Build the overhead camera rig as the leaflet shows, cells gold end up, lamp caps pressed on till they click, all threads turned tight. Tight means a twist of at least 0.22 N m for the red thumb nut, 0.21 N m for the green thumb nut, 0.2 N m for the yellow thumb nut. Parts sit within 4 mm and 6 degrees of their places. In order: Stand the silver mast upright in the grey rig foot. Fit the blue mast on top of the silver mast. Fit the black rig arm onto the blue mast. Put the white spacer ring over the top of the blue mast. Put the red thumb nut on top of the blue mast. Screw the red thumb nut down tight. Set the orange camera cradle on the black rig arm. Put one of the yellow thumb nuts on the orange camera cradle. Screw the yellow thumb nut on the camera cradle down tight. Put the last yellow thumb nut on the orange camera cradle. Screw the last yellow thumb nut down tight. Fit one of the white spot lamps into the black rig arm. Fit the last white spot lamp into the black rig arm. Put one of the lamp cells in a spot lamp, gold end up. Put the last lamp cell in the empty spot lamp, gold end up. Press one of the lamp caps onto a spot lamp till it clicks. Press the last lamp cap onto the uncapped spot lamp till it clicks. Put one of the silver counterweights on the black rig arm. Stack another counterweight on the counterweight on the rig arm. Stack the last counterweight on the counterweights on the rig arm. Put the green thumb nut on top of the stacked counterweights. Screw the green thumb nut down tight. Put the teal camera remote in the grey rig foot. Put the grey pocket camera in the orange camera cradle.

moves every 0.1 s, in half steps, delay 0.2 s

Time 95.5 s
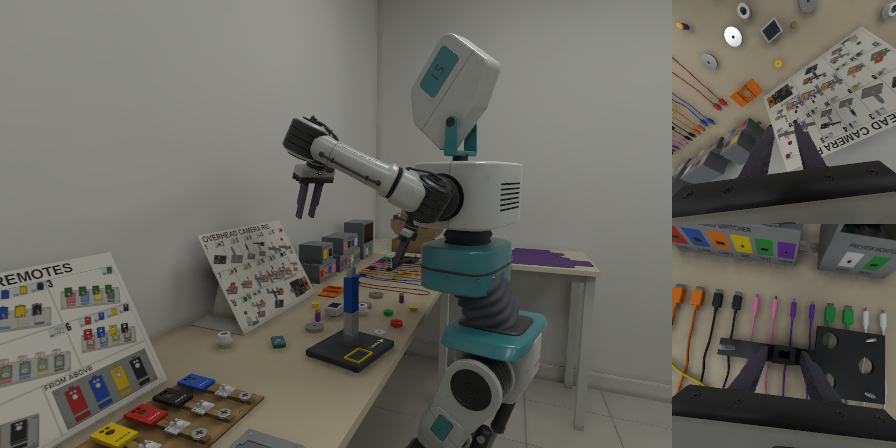C507 R574607716469594515544500590051e637533644 L474537577477593530421500439038e481482482

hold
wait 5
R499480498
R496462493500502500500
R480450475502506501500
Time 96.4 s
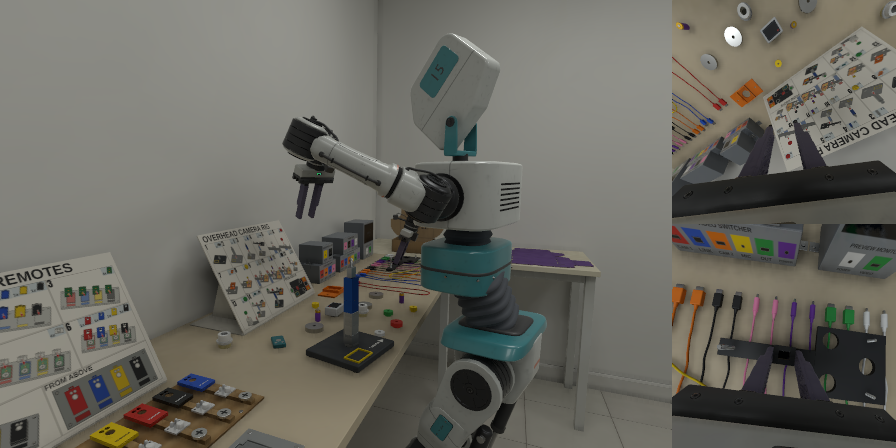C507 R574607716469594515544500590038e637533644 L474537577477593530421500439038e481482482

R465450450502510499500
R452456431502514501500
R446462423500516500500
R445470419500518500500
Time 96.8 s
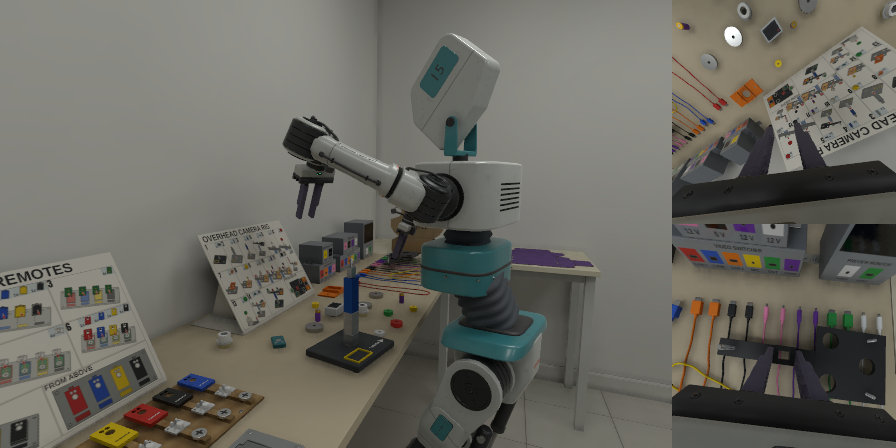C507 R570598710470594517549500587038e642530644 L474537577477593530421500439038e481482482

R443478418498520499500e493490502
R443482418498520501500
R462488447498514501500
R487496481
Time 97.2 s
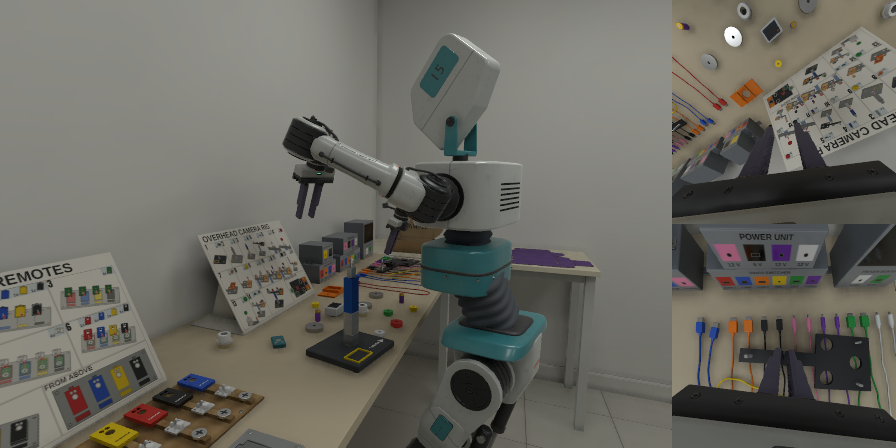C507 R558591693473594522560499580001e643527644 L474537577477593530421500439038e481482482

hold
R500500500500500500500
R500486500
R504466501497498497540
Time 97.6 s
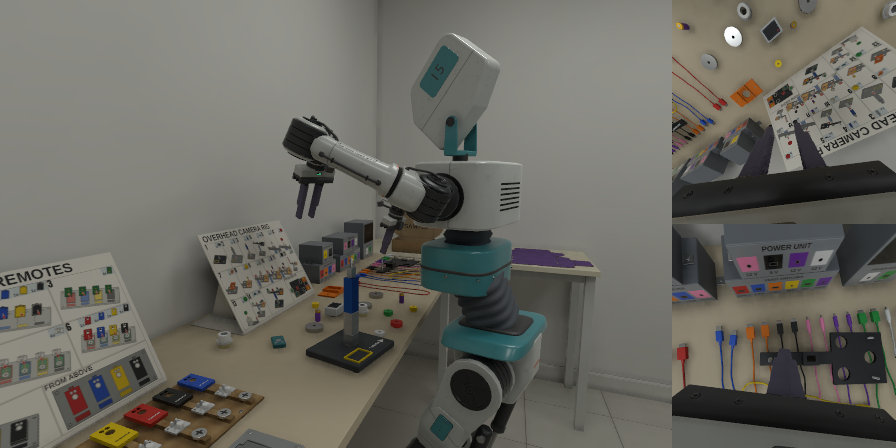C507 R553589686474594523565500576000e641527645 L474537577477593530421500439038e481482482

R514460515491494489540
R524468530485492481540
R534488540480490477540
R539508545478488475529
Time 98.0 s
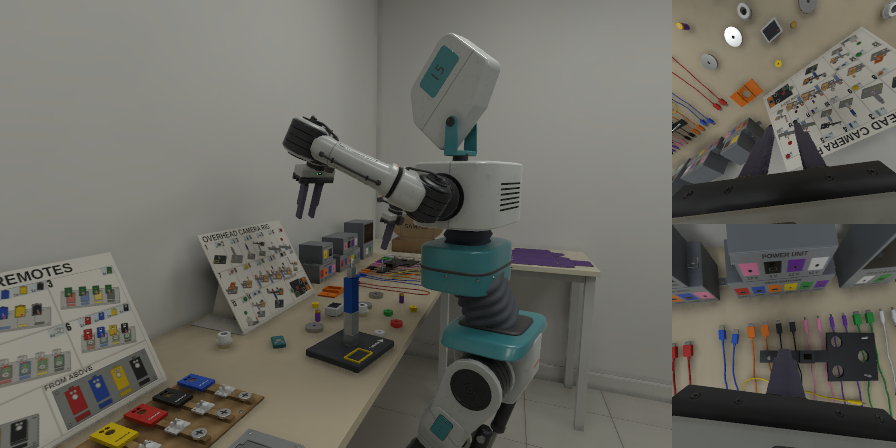C507 R554584687477595520564499577008e639525645 L474537577477593530421500439038e481482482

R535528538480488475500
R524544524486490479500
R515544513494494486500
R506532506
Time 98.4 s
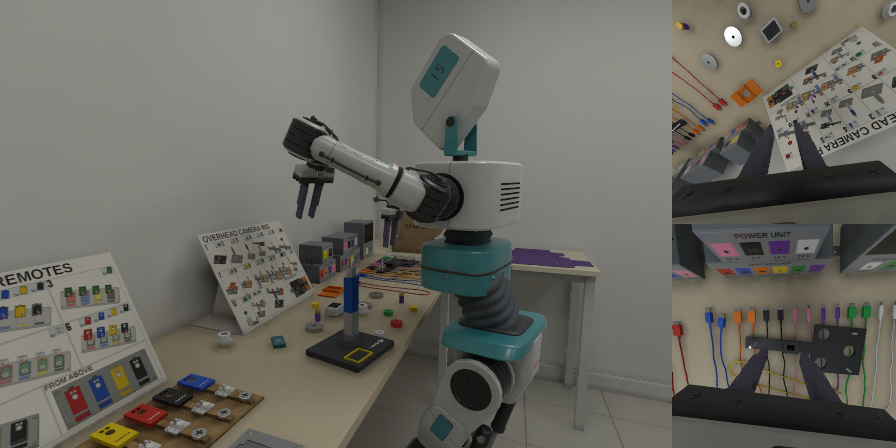C507 R562585696493600502557502582058e624523646 L474537577477593530421500439038e481482482

R501518502501500498500
hold
hold
hold
